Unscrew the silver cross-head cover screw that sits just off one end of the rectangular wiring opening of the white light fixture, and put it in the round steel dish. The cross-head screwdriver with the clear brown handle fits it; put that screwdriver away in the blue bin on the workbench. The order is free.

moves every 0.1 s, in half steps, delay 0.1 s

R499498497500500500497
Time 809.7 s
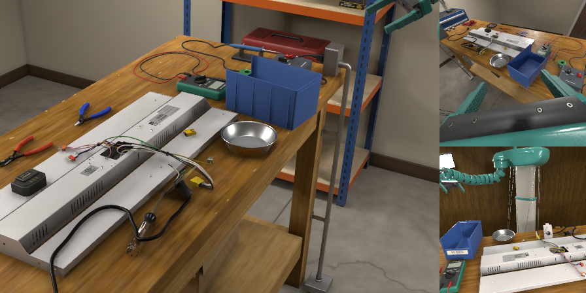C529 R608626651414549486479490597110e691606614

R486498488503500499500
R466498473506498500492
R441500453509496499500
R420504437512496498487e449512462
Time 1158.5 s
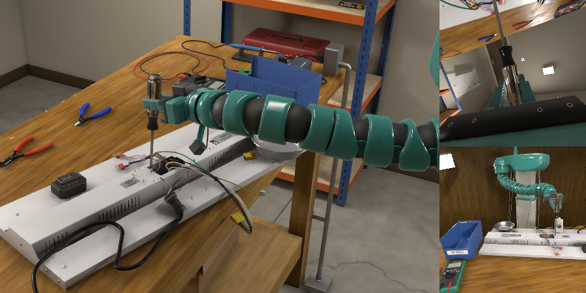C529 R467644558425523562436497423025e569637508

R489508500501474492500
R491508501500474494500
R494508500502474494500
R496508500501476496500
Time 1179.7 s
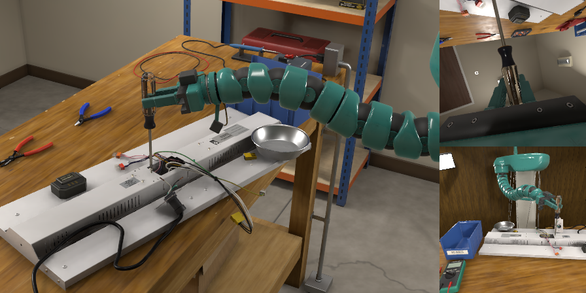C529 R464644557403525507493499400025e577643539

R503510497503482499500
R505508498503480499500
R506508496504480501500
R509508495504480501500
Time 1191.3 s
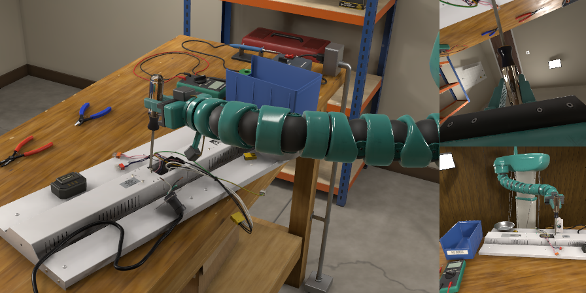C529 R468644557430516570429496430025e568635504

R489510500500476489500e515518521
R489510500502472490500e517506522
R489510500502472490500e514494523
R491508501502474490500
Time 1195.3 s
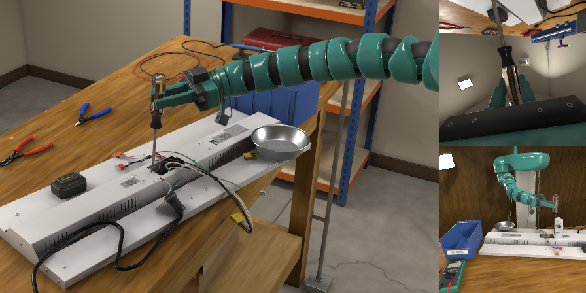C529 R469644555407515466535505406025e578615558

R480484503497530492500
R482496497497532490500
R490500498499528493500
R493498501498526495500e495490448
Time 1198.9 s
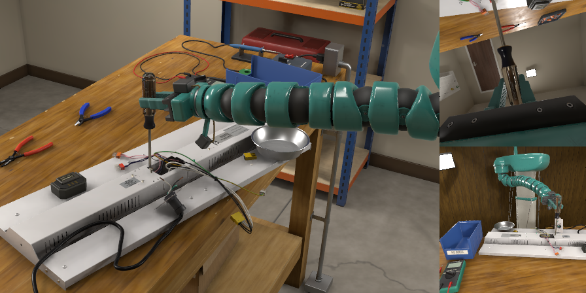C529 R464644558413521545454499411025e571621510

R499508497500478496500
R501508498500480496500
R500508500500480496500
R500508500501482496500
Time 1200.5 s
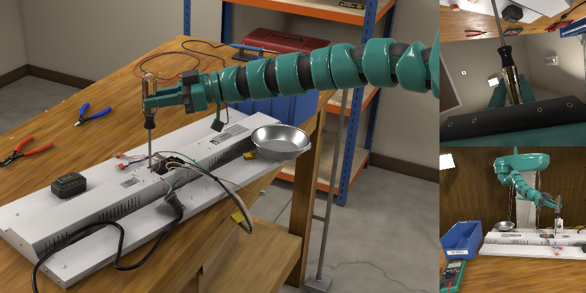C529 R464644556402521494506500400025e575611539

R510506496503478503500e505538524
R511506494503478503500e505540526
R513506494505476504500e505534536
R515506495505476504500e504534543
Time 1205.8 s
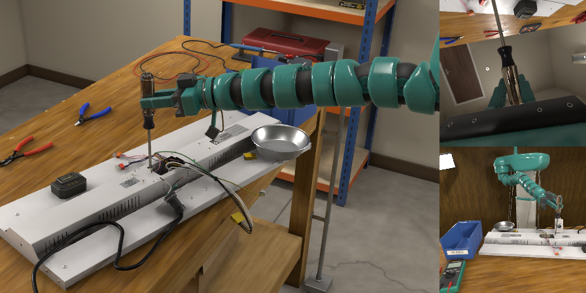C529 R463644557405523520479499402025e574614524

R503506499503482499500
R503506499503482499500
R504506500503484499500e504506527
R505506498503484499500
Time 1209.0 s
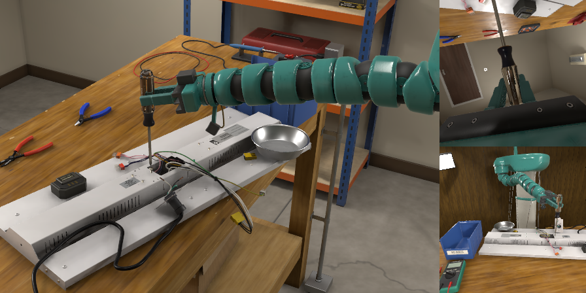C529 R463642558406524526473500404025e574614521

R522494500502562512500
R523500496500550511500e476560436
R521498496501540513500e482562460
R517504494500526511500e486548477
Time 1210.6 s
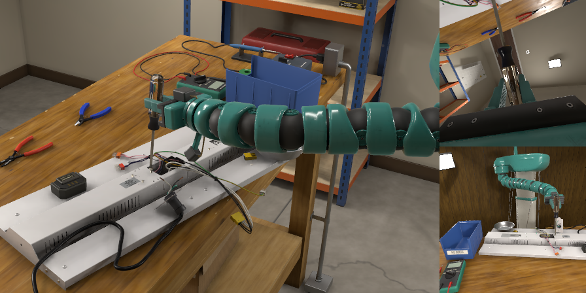C529 R468644557430515570429496430025e567628501

R488506502500476489500
R489506500500474489500
R491506501499474491500
R494508500499474491500
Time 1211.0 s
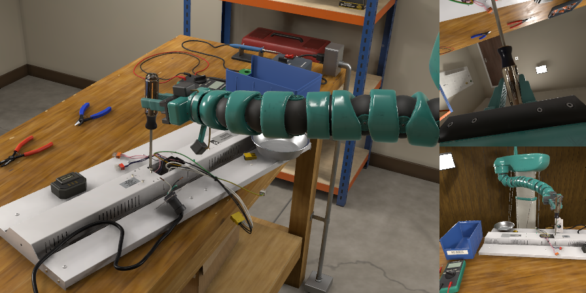C529 R465644558420519557442499419025e569623505

R496508500500474494500
R498508499500474494500
R498508499500476494500
R498508499500478494500
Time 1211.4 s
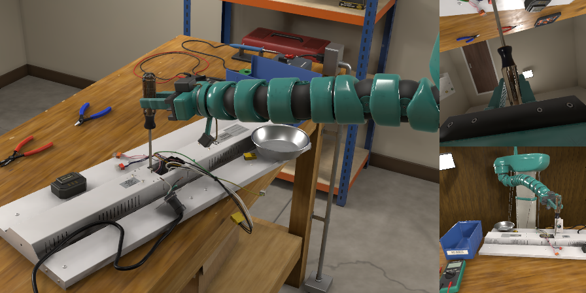C529 R464644558412522541458499409025e572618512

R498508499500480496500
R500508500501480496500
R500508500501482496500
R501508498501482496500
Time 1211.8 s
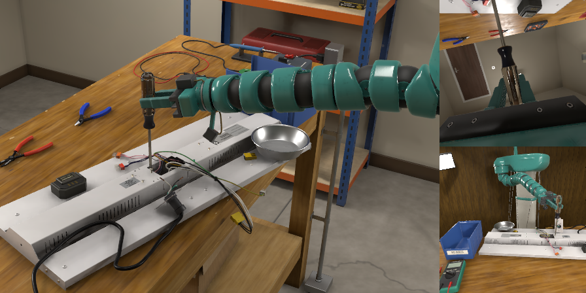C529 R463644558407524527472499404025e573615519

R501508498503482497500
R503508499503482499500
R503508499503484499500
R503508499503484499500
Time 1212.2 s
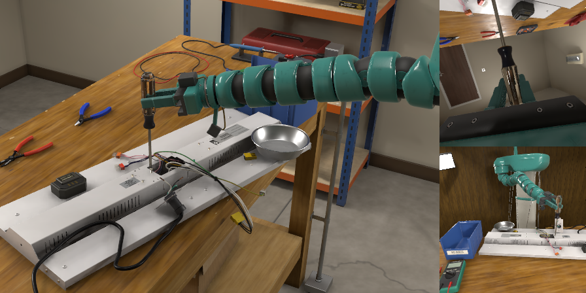C529 R464644557404523515484499401025e575613526

R503506497503482499500e503504529
R503506499503482499500
R503506497503482499500
R505506498503484499500e503512525
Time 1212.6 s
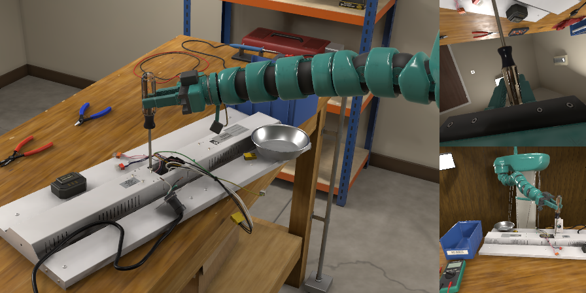C529 R464644557403522503497499400025e575613533

R505506498504482501500
R506506496504482501500e503528525
R508506497504480501500e503534529
R509506493504478501500
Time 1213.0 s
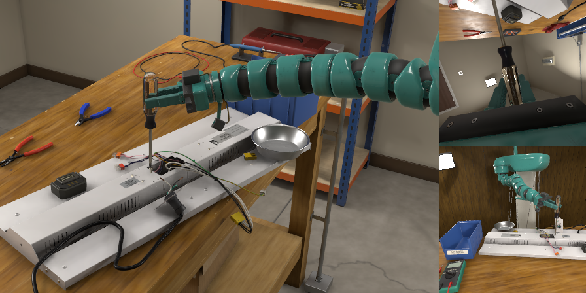C529 R465644557402520491509501400025e576618538

R511506494504478501500
R513506494503476503500
R514506493503474503500
R513506494504478501500
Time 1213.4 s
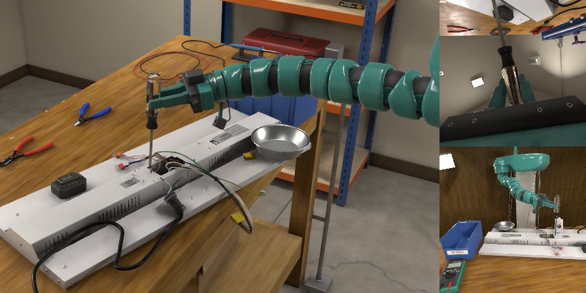C529 R466644556404516475525503403025e577625545

R513506494504482501500
R509506495504490500500
hold
hold
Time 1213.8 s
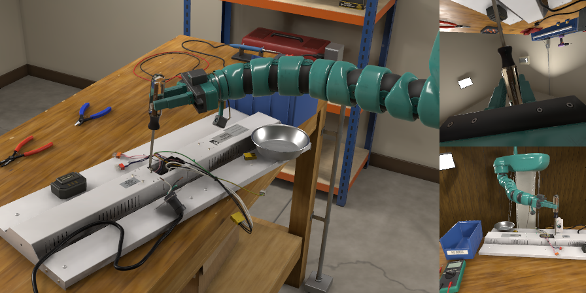C529 R468644555407513466535506407025e578630553

hold
R508504501
R510502502e503496499
R508494501e501488498
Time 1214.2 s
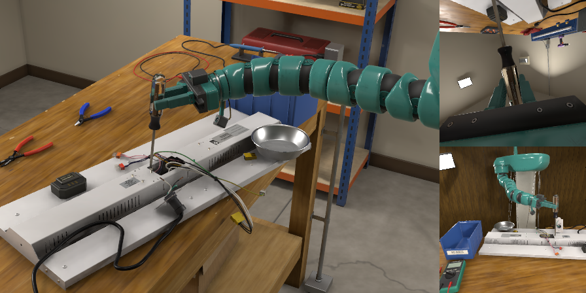C529 R469644555407513466535506407025e578630553

R503486499500502496500e497482492
R490484498496516494500e495486464
R478488500495530491500e488476435
R478494502497542490500e490460414
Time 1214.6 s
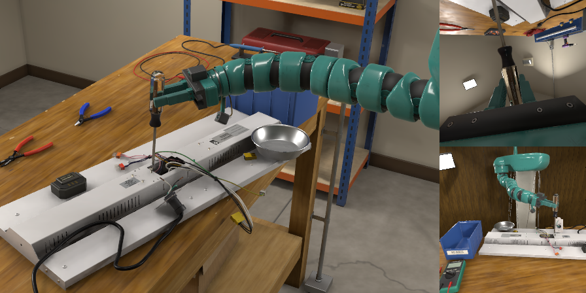C529 R467642556405517472529503404025e578628550

R483500504497548490500e492454408
R488498504497550490500
R492500503499556493500e489456405
R497496501501562496500
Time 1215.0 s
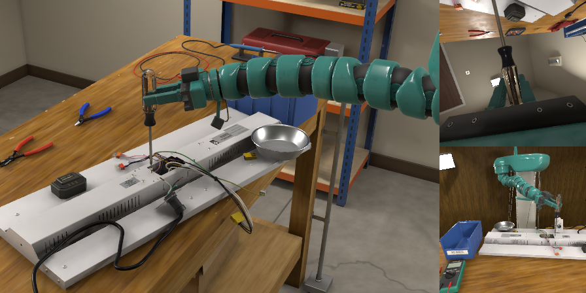C529 R464643557403523504496500400025e576619533

R504496501502566501500
R513496501502564505500
R519494501503564510500e471514413
R524498499502560512500e471530422
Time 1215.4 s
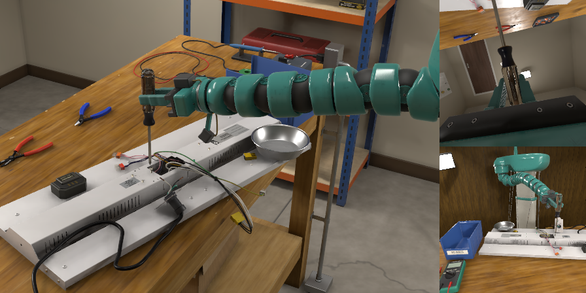C529 R464642558414521546453500412025e572614514

R525502497500550511500e473540444
R521504496500538511500
R514500497499522508500
hold
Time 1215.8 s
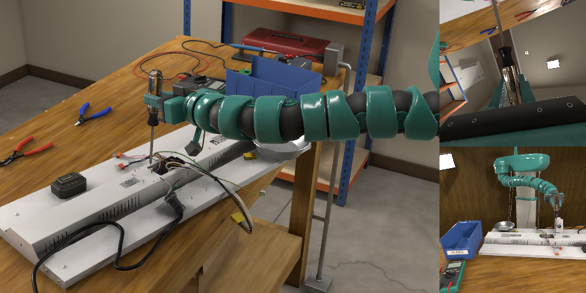C529 R468642557431515571428496431025e567621502

hold
R504500500
hold
R504490500
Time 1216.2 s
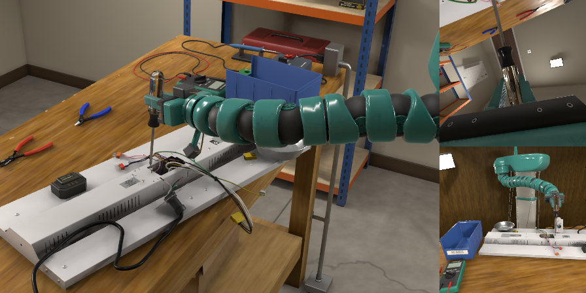C529 R468642557432515572427495432025e566622501

R505478498
R510460497506494491500
R514448493513486477500e517432494
R516454492520480467500e523430501
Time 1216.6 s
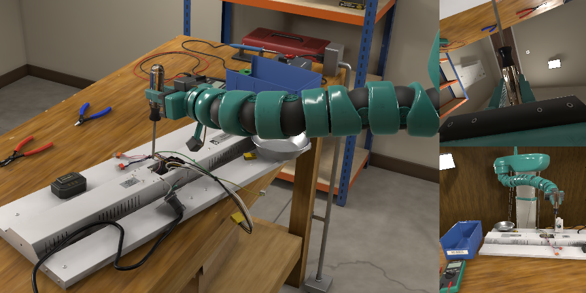C529 R469637557431516570429501430025e567618500

R512476492525474458500e523440513
R505494493526470457500e519454523
R500502496525470460500e513466527
R499502497525472465500e510478523
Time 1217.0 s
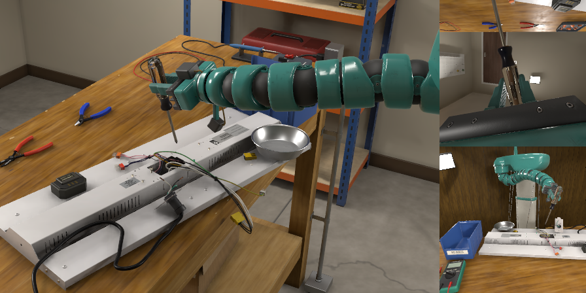C529 R470633556424526560448532421025e572605502

R497504497526472467500e505492519
R497506497527470470500e507496520
R495508496527468470500e503494525
R495512496529468471500e500494526
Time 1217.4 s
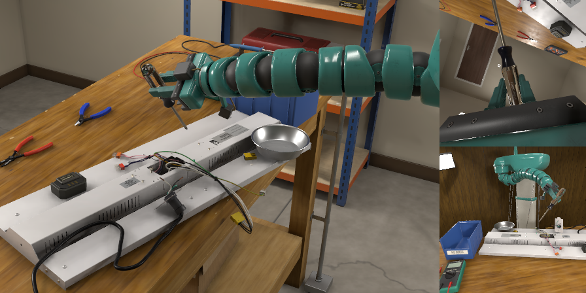C529 R469635555420535549476556421025e573602507

R493516495529466471500e497496529
R493520497529464471500e495496535
R491522496531460472500e494492541
R489530496535456473500e491490550
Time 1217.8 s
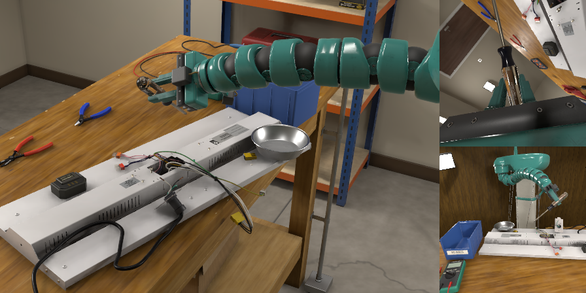C529 R467639555418543537508573432025e573602513

R488536497534454475500e486490561
R487548499531456478500e484508560
R487560501526464483500e485534548
R490552498517476490500e489548528
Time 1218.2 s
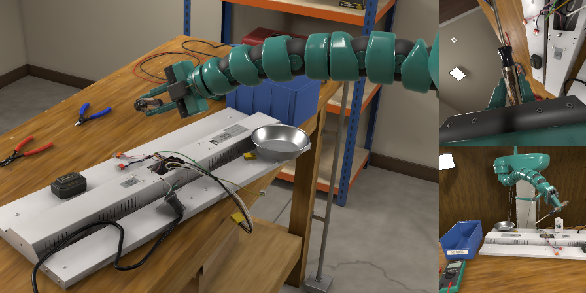C529 R464648555417551522539582458025e570602524

R495534496e494544510
R501514496e497528501
Re501508498
hold
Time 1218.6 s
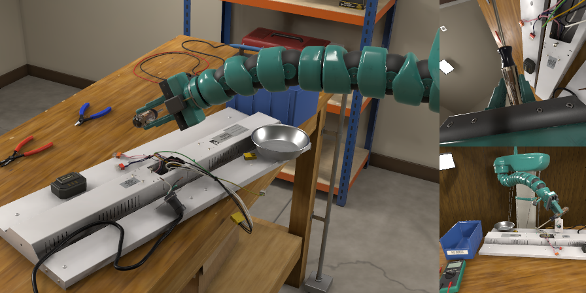C529 R462655555417553519544582465025e568611527

hold
R501496498
hold
hold
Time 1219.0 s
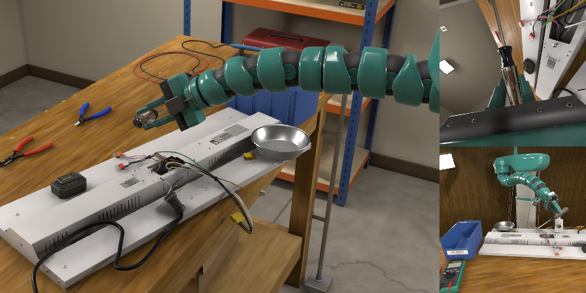C529 R462655555417553519544582465025e568611527

R526484506507498494500e511480489
R546474514513496488500e523484475
R557472523518494483500e527506476
R557478534518496483500e526514484
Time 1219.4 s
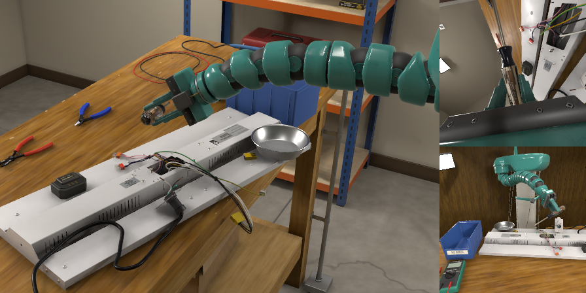C529 R468652557420556520550582471025e571608524

R558480538518496483500e521508496
R564482545518494481500
R579484562522492477500
R589486579524490473500
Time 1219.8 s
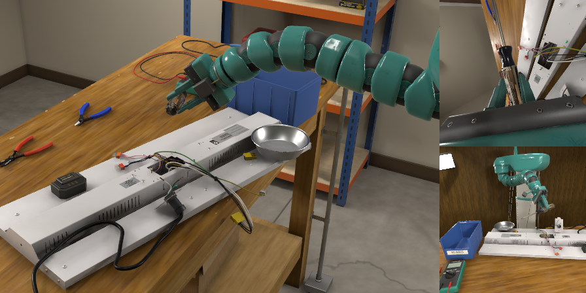C529 R481649566427564524561577483025e576610523

R594490588525488471500
R594494592523488470500
R592496593523488470500
R589498594521488470500e519490553
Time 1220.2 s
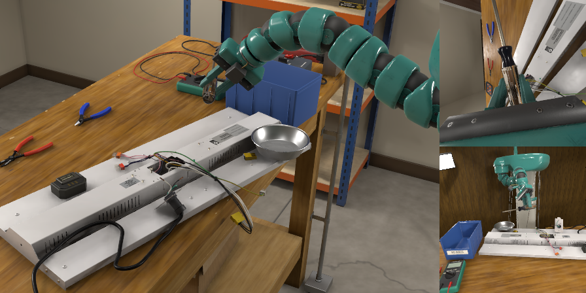C529 R500647584439573530577564501025e582613531

R589504594518488471500e521486554
R588502596516488470500e518492563
R588506598516486470500e519502570
R583506598516486472500e520496568
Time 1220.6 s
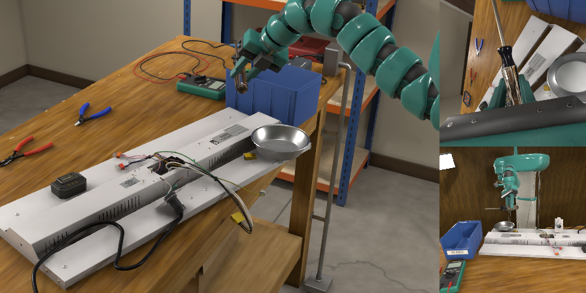C529 R518648604452581535588545516025e587612543

R582512596514486471500e518496568
R580512595514486471500e516496567
R579516599512484470500e515492571
R577520598511484472500
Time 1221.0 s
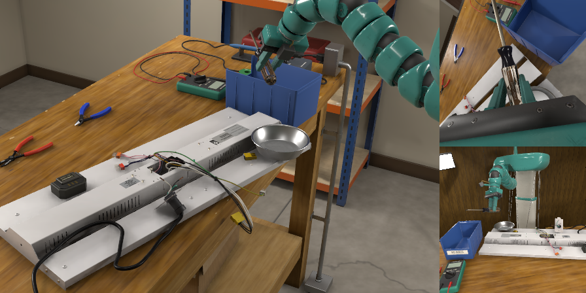C529 R535651625466586539593523529025e591612557

R574522599509486471500
R565530595509486473500
R549538587506488479500
R533538574505492487500
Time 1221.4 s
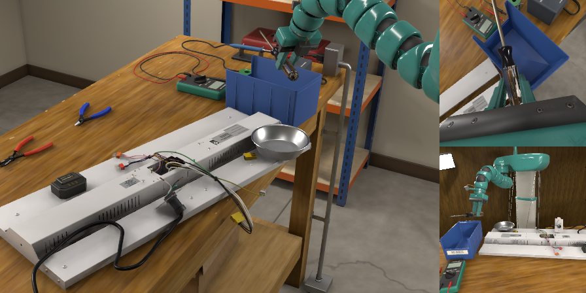C529 R550658646480589541592502540025e594609573

R516530545
R503518520
R497508501502500501500
hold
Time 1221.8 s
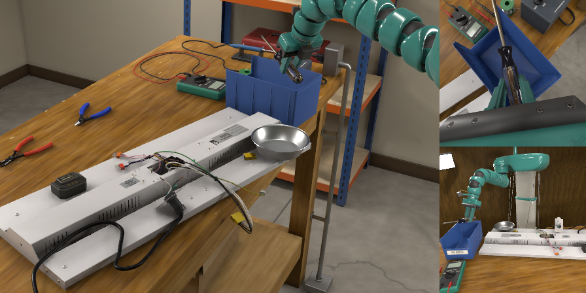C529 R553664654483589541591497542025e597606582

R499496497
hold
hold
R498504499
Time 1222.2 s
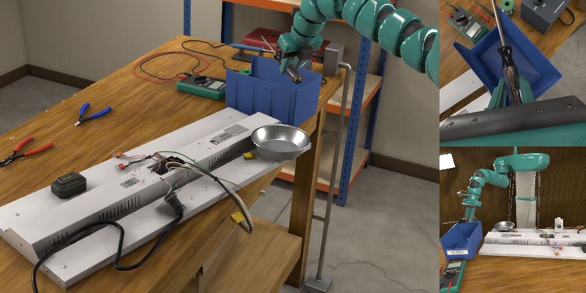C529 R553664655483589542591497542025e597607582

R495510502
R491522505
R491532507
R494538504
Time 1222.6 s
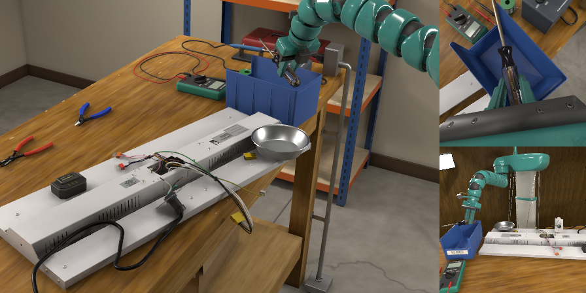C529 R551668656483589542591497542025e597608585

R498540499
R501540496
R502540494
R502534494
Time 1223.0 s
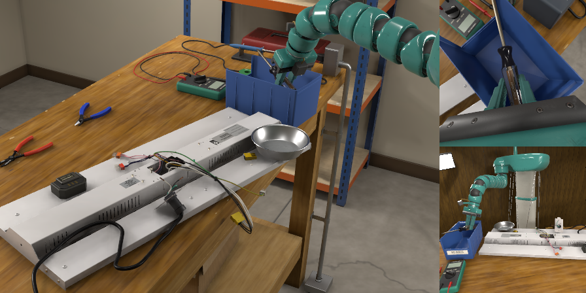C529 R551677656483589542591497542025e597613587

R504526495
R504518495
R504514495
Re512568507
